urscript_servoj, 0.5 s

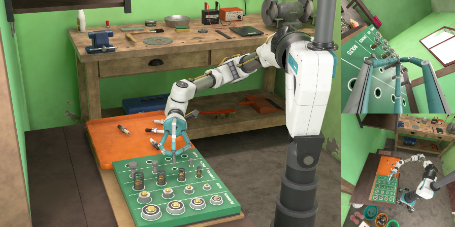R joints 35 55 -53 121 135 -36 -16, 427 51 110, 1 100 -8, 88 3 47, 8, tips 0 -10 199, 9 5 199, -10 6 199. Torso joints 358. Base. Camera 401 1334 825, 3 -91 -41, -100 -3 -1
servoj([0.6103, 0.9584, -0.9174, 2.1114, 2.3555, -0.6279, -0.2706])
rq_move(243)
set_thumb([0.000, -0.010, 0.199])
set_index([0.009, 0.005, 0.199])
set_middle([-0.010, 0.006, 0.199])
set_torso([0.358])
set_base([0.000, 0.000, 0.0000])

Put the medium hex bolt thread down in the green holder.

servoj([0.5602, 0.9350, -0.8828, 2.0852, 2.3782, -0.6516, -0.3718])
rq_move(255)
set_thumb([0.000, 0.001, 0.195])
set_index([-0.003, -0.002, 0.194])
set_middle([0.003, -0.003, 0.194])
